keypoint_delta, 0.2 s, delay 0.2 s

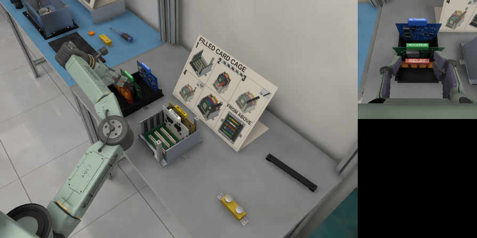R -262 837 956, 52 75 41, 62 0 -78, 75. Base. Camera 989, 0 76 65, 100 0 0

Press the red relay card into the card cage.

R500518500 B500500500
